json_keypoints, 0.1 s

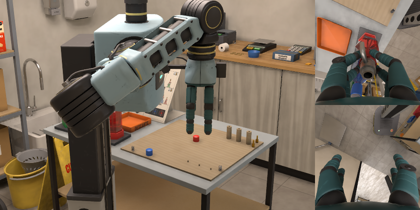R 240 -339 487, 0 0 -100, 0 100 0, 112, tips 19 -66 131, 19 66 131, -19 66 131, -19 -66 131. L -176 619 214, 0 0 -100, -19 -98 0, 7, tips 20 11 129, 19 -12 130, -19 -14 130, -19 16 131. Base. Camera 257 -1265 839, -11 94 -33, 99 11 -1
{"right": {"points": [240.0, -339.1, 606.9, 240.0, -404.9, 486.9, 240.0, -273.2, 486.9], "thumb": [18.6, -65.9, 131.1], "index": [18.6, 65.7, 131.2], "middle": [-18.6, 65.7, 131.2], "ring": [-18.6, -65.7, 131.2]}, "left": {"points": [-175.9, 619.2, 333.6, -178.4, 605.5, 213.6, -173.3, 632.2, 213.5], "thumb": [19.8, 11.3, 129.2], "index": [18.6, -12.1, 129.8], "middle": [-18.6, -14.4, 130.5], "ring": [-18.6, 15.7, 130.5]}, "base": [0.0, 0.0, 0.000]}

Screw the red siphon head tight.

{"right": {"points": [240.0, -339.2, 606.7, 240.0, -405.2, 486.8, 240.0, -273.5, 486.7]}, "left": {"points": [-175.5, 619.1, 333.3, -180.9, 610.3, 213.4, -170.0, 627.1, 213.3], "thumb": [18.5, -8.7, 118.2], "index": [18.6, 20.0, 108.8], "middle": [-18.6, 20.6, 107.5], "ring": [-18.6, -21.3, 106.5]}, "base": [-0.2, 0.2, 0.000]}
